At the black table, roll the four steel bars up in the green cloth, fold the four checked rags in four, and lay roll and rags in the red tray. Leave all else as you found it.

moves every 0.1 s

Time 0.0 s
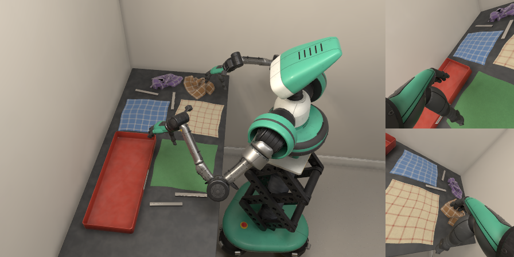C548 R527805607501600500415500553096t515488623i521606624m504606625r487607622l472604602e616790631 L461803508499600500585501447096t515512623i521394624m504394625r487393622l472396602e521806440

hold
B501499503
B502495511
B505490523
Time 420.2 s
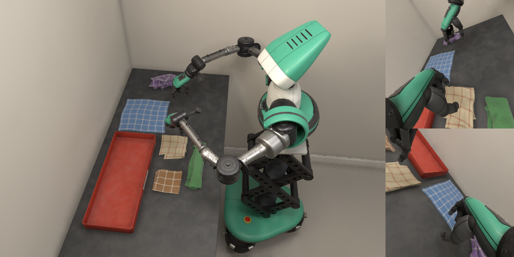C548 R477817601498600503403499474029t515517624i515577625m507544574r490540566l479539560e570776655 L478816535511599506546500411028t515483624i515423626m507457574r490460566l479461560e529775441

R495498548498518499500i500501500 L512497518502492497500e497496504
R496500548499518499500 L511497517502493497500
R497501547499519499500t500499500 L510497515502493497500
R497503547499519499500 L509498512501494497500
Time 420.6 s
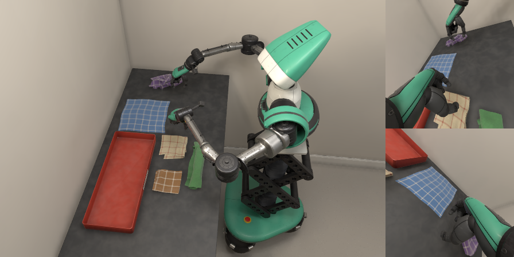C548 R475817620500600500400500500029t515516624i515577625m507544574r490540566l479539560e576775658 L482815542515598510555500416028t515483624i515423626m507457574r490460566l479461560e528774443

R496504546500519500500i500501500 L507499510501495498500
R497506546500518500500 L506499509501495498500
R497507546501519500500t500499500 L506500508502495498500
R498507546501519500500 L506500508502495498500
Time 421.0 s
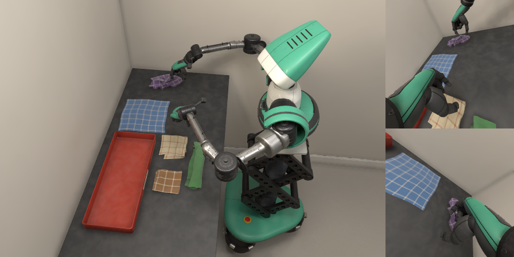C548 R474819639500600500403501525030t515516624i515578625m507544574r490540566l479539560e579774659 L485815546517598513561500421028t515483624i515423626m507457574r490460566l479461560e527774444

R498507545501519500500i500501500e501498501 L506500508502496498500
R498506545500518500500e501497501 L506500508501496498500
R497506543500517501500 L505500508501496499500
R498505537500515501500 L504499507501496499500
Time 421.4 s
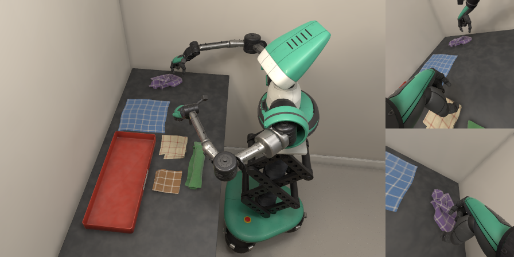C548 R473822657500600499413501549031t515515624i515579625m507544574r490540566l479539560e579774659 L487815550518597516565500424028t515483624i515423626m507457574r490460566l479461560e527774445

R498504530501512500500t500499500 L504500505501497499500
R499502520501509500500 L503500503501498499500
R499502512501505500500 L502500502
R500501506
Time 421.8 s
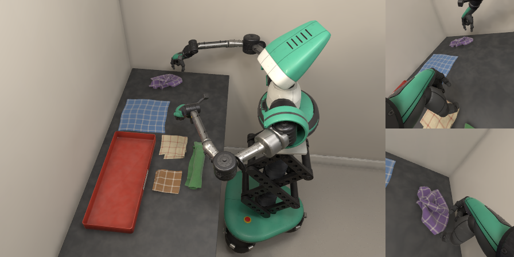C548 R473823666500600500420500559032t514515624i515579625m507544574r490540566l479539560e578775659 L488815551519597517568500426028t515483624i515423626m507457574r490460566l479461560e527775446

R500500502500501500500
hold
hold
hold
R500503501501500499500
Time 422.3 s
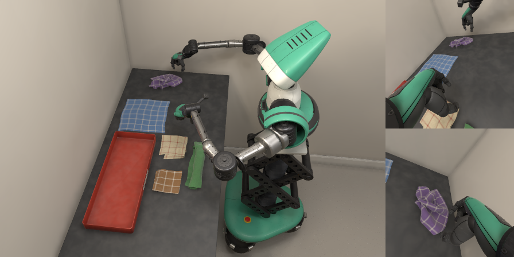C548 R473824667500600500420500561032t514514624i515579625m507544574r490540566l479539560e578775658 L488815551519597518568500426028t515483624i515423626m507457574r490460566l479461560e527775446

R499507503
R498513505502501498500
R497517507503501497500
R496520508504501496500
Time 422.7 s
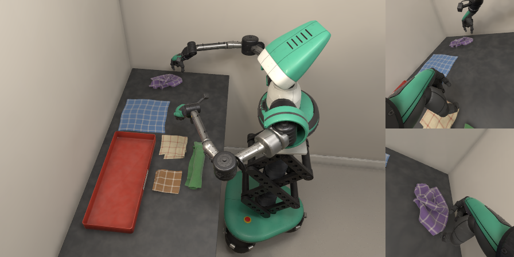C548 R472828669503600502421501561032t514514624i515579625m507544574r490540566l479539560e576776657 L488815551519597518568500426028t515483624i515423626m507457574r490460566l479461560e527775446

R496521509504501496500
R497522508504501497500
R497522508504501497500
R498520506504501497500
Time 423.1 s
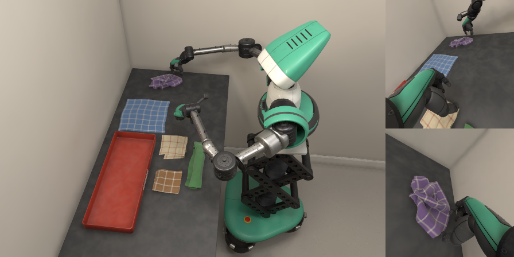C548 R471837672508599507422502562032t514514624i515579625m507544574r490540566l479539560e571779655 L488815551519597518568500426028t515483624i515423626m507457574r490460566l479461560e527775446

R498517505
R499515502
R500513501
R501512499
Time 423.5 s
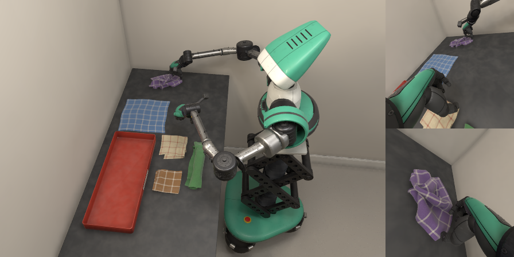C548 R470843673510599509422502563032t514514624i515579625m507544574r490540566l479539560e569782653 L488815551519597518568500426028t515483624i515423626m507457574r490460566l479461560e527775446

R501512500
R500509500
R500506500
Rt501500500
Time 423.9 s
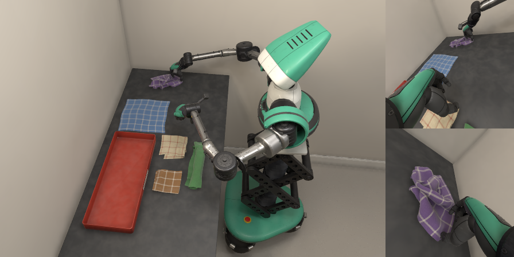C548 R470846673509599509422501563032t514514624i515579625m507544574r490540566l479539560e569783653 L489815551519597518568500426028t515483624i515423626m507457574r490460566l479461560e527775446

hold
Rt501500500
hold
Rt502500500i501501500
Rt501503500i500497500
Rt501509499i501491499m500500499r500500498l500500498
R500505500t502515498i502486498m500500497r500500497l501500497
Rt502516498i502485498r500500497
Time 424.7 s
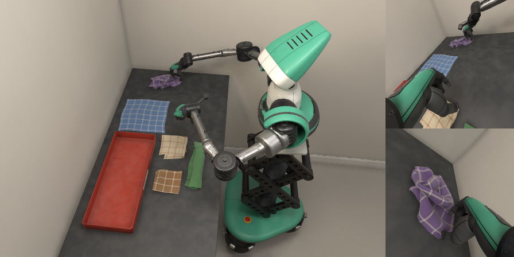C548 R470846673509599509422501563023t514520623i515571624m507544573r490540564l479539558e569783652 L489815551519597518568500426028t515483624i515423626m507457574r490460566l479461560e527775446

Rt502514498i501488498m500500497r500500497l501501497
Rt501507500i500495500m500500497r500500497
Rt501502500i500500501r500500498l500500499
Rt501496501i499506501m500500501r500500502l501500501
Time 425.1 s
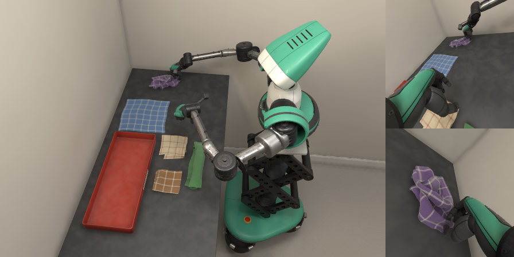C548 R470847673510599509422502563007t515531622i516561623m507544569r490540561l479540555e569783652 L489815551519597518568500426028t515483624i515423626m507457574r490460566l479461560e527775446

Rt501491502i499510502m500500505r500499503l500500502
Rt500490502i498511502m499500505r500500502l500500502
Rt501489502i499511502m499500502r500500502l500500502
Rt501490501i499509501m500500501r500500502l500500502
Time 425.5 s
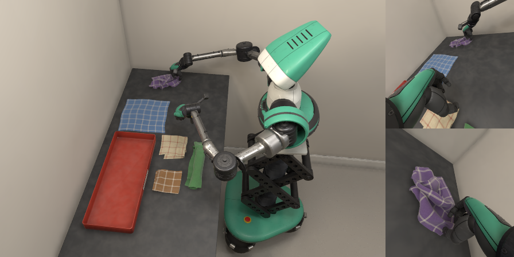C548 R470846673509599509422501563017t514524624i515569625m506544573r490540564l479540557e569783652 L489815551519597518568500426028t515483624i515423626m507457574r490460566l479461560e527775446

Rt501492501i499509501m500500501r500500502
Rt501494501
Rt501502500i500499500l500499501
Rt501510499i501492499m500500498r500501499l500499499
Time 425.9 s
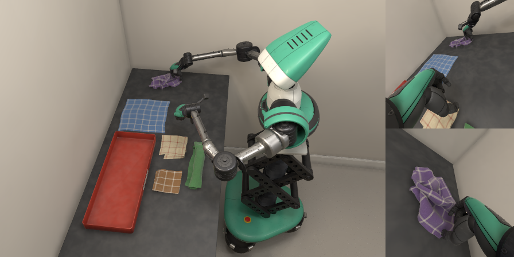C548 R470846673509599510422501563024t514520624i515573625m506544574r490540566l479539559e569783652 L489815551519597518568500426028t515483624i515423626m507457574r490460566l479461560e527775446

Rt502517497i502484497m500500497r500500497l500500497
Rt503522495i503479495m500500497l501500497
Rt503521494i503480494m500500497r500500497l501501497
Rt502510498i501492498m500500497r500500497
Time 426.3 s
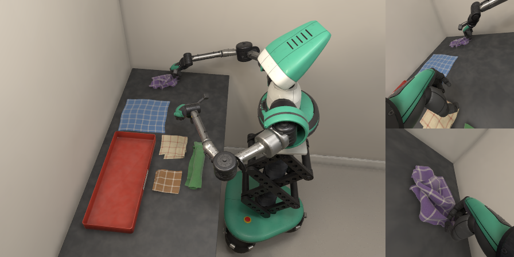C548 R470847673510599509422502563000t516539620i518555622m506544570r490540562l479540555e569783652 L488815551519597518568500426028t515483624i515423626m507457574r490460566l479461560e527775446

Rt501504500i500497500m500500497r500500497l500501498
Rt500501501i499500501m500500497r500500497l500500498
Rt500500501m500500497l500500498
Rt500499502i499501501m500500497r500501498l500501498
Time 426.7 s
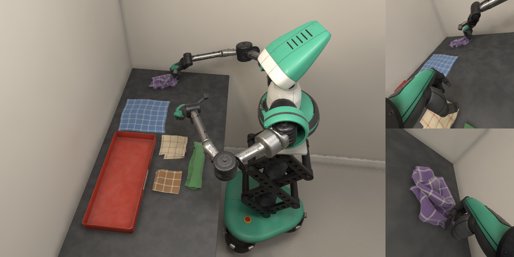C548 R470847673509599509422501563000t515539621i517555623m506544566r491540559l479540553e569783652 L488815551519597518568500426028t515483624i515423626m507457574r490460566l479461560e527775446

Rt500498501i499502501m500501498 L500500501
Rt500497501i499502501r499502500l500501500
Rt501500500i500499500l500500501
Ri500498500r500501500
Rt501502500r500501499l500500499
Rt501501500m500500499r500501498
hold
Rt501499501i500500501m500500501r500499500l501500500
Rt501498501i500501500m500500502r500499502l501500502
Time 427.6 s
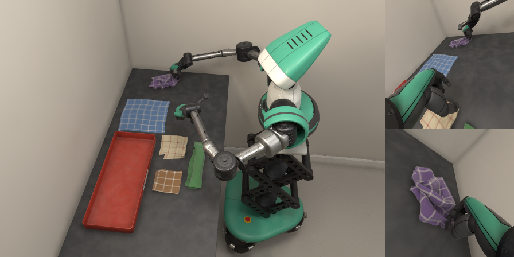C548 R470846673509599510422501563000t515539622i516555624m506544564r490542557l478541552e569783652 L489815551519597518568500426028t515483624i515423626m507457574r490460566l479461560e527775446

Ri500502500
R501502501t500497501i499503500m500500502r500500502
R501500501t500494502i499505502m500500502r500498503l500500502
R500498501t500492502i499506502m500498505r500497504l501498504e499495501
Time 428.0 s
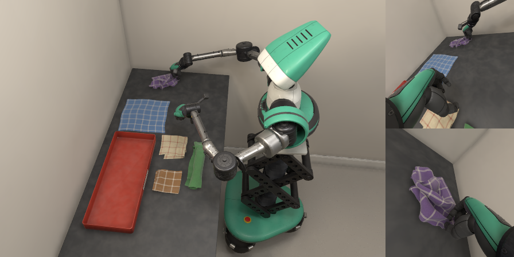C548 R470846673510599509422502563000t515537623i516559625m506544567r490541561l479541555e569783652 L488815551519597518568500426028t515483624i515423626m507457574r490460566l479461560e527775446

R500496501t500491502i499506501m500500504r500498504l500499503
R499496502t500491501i499507500m500500502r500500502
R499498502t500496500i500502500m500500502r500500502l500500502
R498498502t500496500i500504500m500500502r500500502
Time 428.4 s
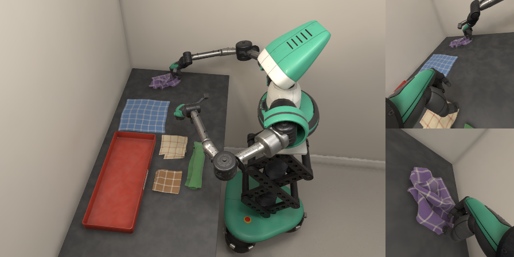C548 R470845674510599509422502563011t515528624i515565625m507544571r490539564l479540557e568781653 L488815552519597518568500426028t515483624i515423626m507457574r490460566l479461560e527775446

R497499502t500498500i500502500m500500502
R497499502t500496500i500504500m500500502r500501501l500499501
R497500502t500498500i500502500
Rt500496500i499504500
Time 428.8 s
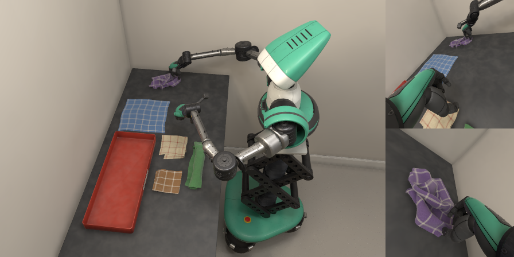C548 R469845675510599509422502563016t515525624i515569625m507544574r490540566l479539559e567782652 L488815552519597518568500426028t515483624i515423626m507457574r490460566l479461560e527775446

R498501501
R499503501500500499500i500502500
R500505500
R500505500
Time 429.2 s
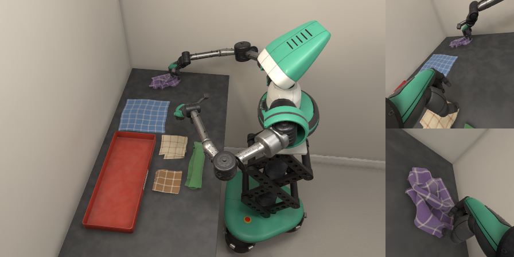C548 R468846675511599509422502563020t515523624i515571625m507544574r490540566l479539559e566782651 L488815551519597518568500426028t515483624i515423626m507457574r490460566l479461560e527775446

R500505500499500499500
hold
hold
hold
R502505499t500503500i500498500
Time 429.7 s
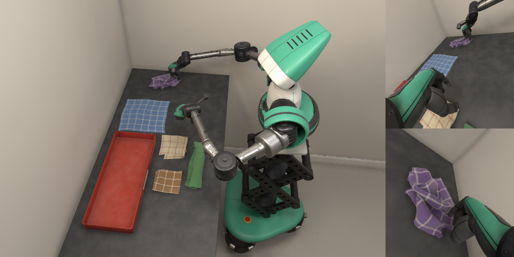C548 R468846675511599509422503563020t515522624i515570625m507544574r490540566l479539559e566782651 L489815551519597518568500426028t515483624i515423626m507457574r490460566l479461560e527775446

Rt501511498i501491498m500500499r500500499l500500499
R503505498t502521495i503481495m500500497r500500497l501500497
R503505498t503529490i504471490
Rt504527489i504476490m500500497r500500497l501501497
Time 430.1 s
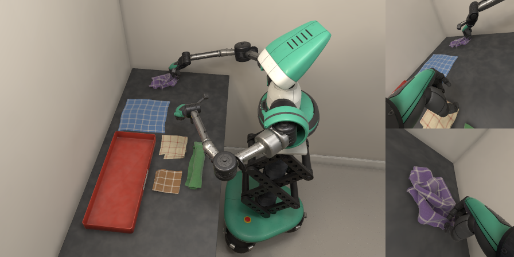C548 R469847675511599509422503563000t515539621i517554621m507544571r490540563l479539557e566782651 L489815551519597518568500426028t515483624i515423626m507457574r490460566l479461560e527775446

R502502499t503518493i503485494m500500497r500500497
Rt503517493m500500497r500500497l500500498
R503503499t503519492i503483492m500500497r500500497l500500498
R503503498i501482492m500500497l500501498
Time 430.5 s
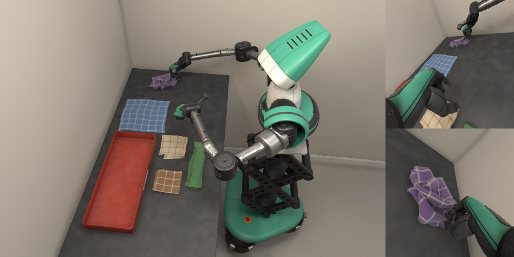C548 R469847674511599509422503563000t516540621i519554622m507544567r490540560l479540554e567782651 L488815551519597518568500426028t515483624i515423626m507457574r490460566l479461560e527775446

Rt502517493i501483493m500500497r500501497l500501498
Rt501515494i500485494m500500497l500501498
Rt501513495i498488495m500501498
Rt501510497i498491497m500501498r499501499l500501499
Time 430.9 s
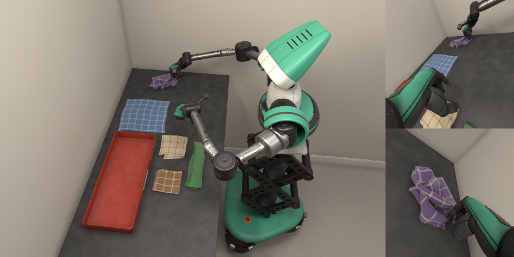C548 R469847674511599508422503563000t513540621i517554623m507544564r491541557l479541552e567782652 L488815551519597518568500426028t515483624i515423626m507457574r490460566l479461560e527775446

Rt503506499i501494499
Rt502503500i499497500r499501499
R501502500t502503500i499498500m500500501r500501500
R501500501t502499501i499502501m500499505r500500502l500500502
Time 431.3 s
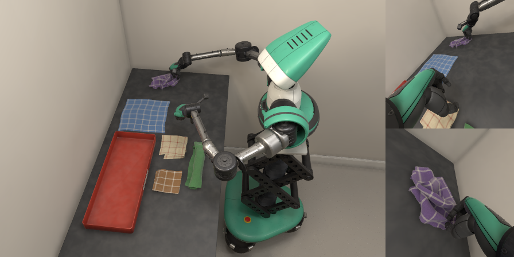C548 R469846674511599509422503563000t513539623i517554624m507545563r490542556l478542551e567782652 L489815551519597518568500426028t515483624i515423626m507457574r490460566l479461560e527775446

R501498502499501498500t502493501i499508501m499499509r500499505l501497505
R500496502t502491501i499509501m500499506r500499508l501498507
R499495501499500498500t501490501i499508501r500499507
R498496501499500498500i499505501m500500502l500500504
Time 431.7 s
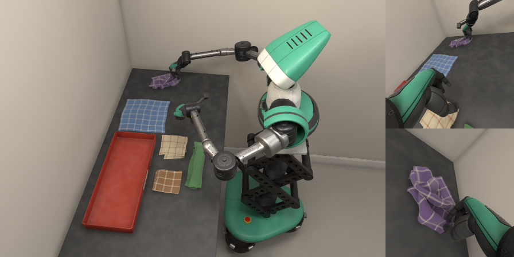C548 R470845674513599507423506563007t515531624i516562625m507543570r490540564l479539558e566782651 L488815552519597518568500426028t515483624i515423626m507457574r490460566l479461560e527775446

R498497501498500498500t500495500i499505500
R497499502498500498500m500500502
R497499502498500498500t500496500i500505500m500500502
R497499502498500497500t500496500
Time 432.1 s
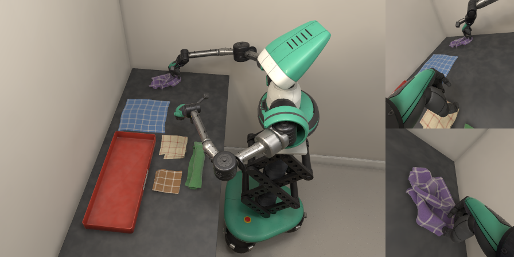C548 R469845675516599505423510563015t515526624i515568625m507543573r490540566l479539560e564781650 L488815552519597518568500426028t515483624i515423626m507457574r490460566l479461560e527775446

R498499502498500497500t500495500i500505500
R498500502498500498500i500503500
R499502502
R499505500
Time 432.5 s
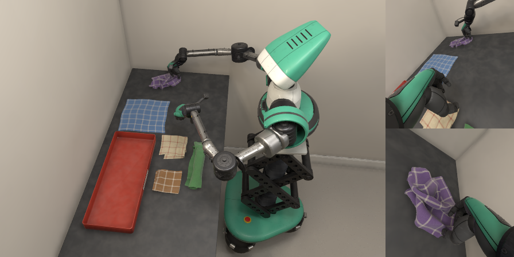C548 R468845675519598502423514563021t515521624i515572625m507543574r490540566l479539560e561781648 L488815551519597518568500426028t515483624i515423626m507457574r490460566l479461560e527775446

R500506500
R501507500
R501508500
hold
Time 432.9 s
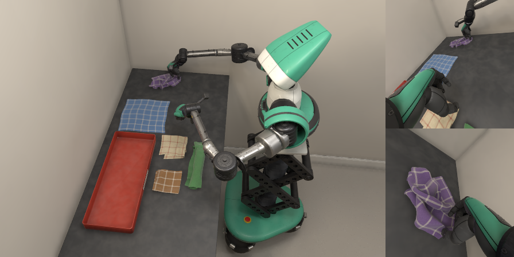C548 R468846676518598502423513563021t515521624i515571625m507543574r490540566l479539560e561782647 L489815551519597518568500426028t515483624i515423626m507457574r490460566l479461560e527775446

Ri500502501
hold
Ri500503501
Rt500502501i500501501
R502507499t500503500i500497500l500500499
R503507499499500497500t501511498i502489498m500500498r500500498l500500498
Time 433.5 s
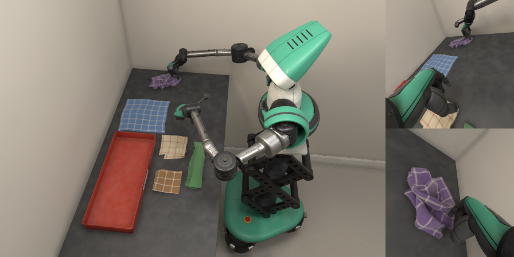C548 R467846676518598503423512563019t515523624i514570625m507543574r490540566l478539560e561782648 L489815551519597518568500426028t515483624i515423626m507457574r490460566l479461560e527775446

Rt501520495i503480495m500500497r500500497l501500497
R504507498t502524493i504474492m500500497r500500497
R503505498t502519494i503481493m500500497r500500497l501501497
R503503498499500499500t501511496i502490496m500500497r500500497
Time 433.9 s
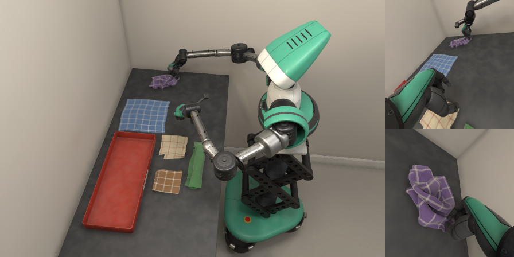C548 R468847675520598502423514563000t516539621i517554622m507543569r490540562l479540556e561782647 L488815551519597518568500426028t515483624i515423626m507457574r490460566l479461560e526775446

Rt501508498i502492498m500500497r500500497l500500498
R502503499499500498500t500507498i501493498m500500497r500501497l500500498
R502504498m500500497l500500498
R503504498499500498500t500507498m500500497r500501497l500501498
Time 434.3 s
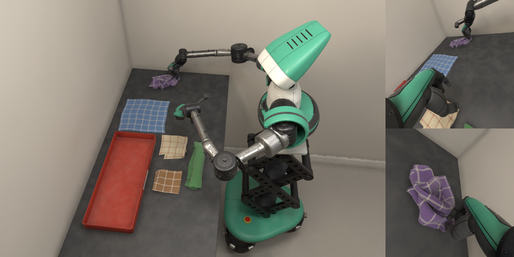C548 R469847675521598501424516563000t516538622i517554622m507543566r490541558l479540553e561782647 L488815551519597518568500426028t515483624i515423626m507457574r490460566l479461560e527775446

Ri501493498l500501498
R503504499499500499500m500501498r500501498
Rl500501499
Rt500506499i501494499m500501499r500501499
Rt500505499i501495499r499502499
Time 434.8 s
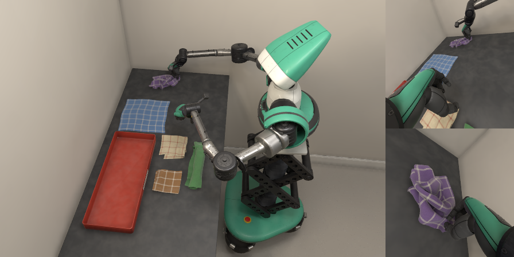C548 R469846674521598500424516562000t516538623i517554623m507545563r490543556l478542551e561782648 L489815551519597518568500426028t515483624i515423626m507457574r490460566l479461560e527775446

Rt500504499i500496499
Rt500502500i500498500
Rt500501500i500500501m500500501r500499501
Rm500500503r500499503l501499502
Rt500507498i501495498
Rt501511497i502491497m499500500r500500501l501500501
Rr500501499l500500499
